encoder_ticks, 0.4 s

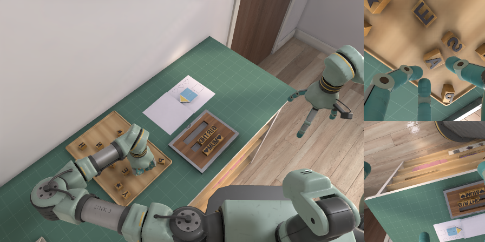R joints 111 40 -82 110 -115 131 116, 423 -180 307, 0 0 -100, 0 100 0, 142, tips 0 -82 147, 71 41 147, -71 41 147. L joints 68 80 -79 129 -131 102 48, 337 382 56, 0 0 -100, 87 50 0, 26, tips 0 40 147, 10 -6 147, -10 -6 147. Torso joints 381. Base. Camera -81 235 1046, 54 0 -84, 1 -100 1
3311,2504,1113,3297,743,3539,3369,142,0,-82,147,71,41,147,-71,41,147,2823,2955,1154,3515,555,3203,2592,26,0,40,147,10,-6,147,-10,-6,147,381,0,0,2048

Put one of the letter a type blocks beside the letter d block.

3311,2504,1113,3297,743,3539,3369,142,0,-82,147,71,41,147,-71,41,147,2801,2950,1147,3506,546,3176,2602,26,0,40,146,9,-5,147,-10,-6,147,381,0,0,2048
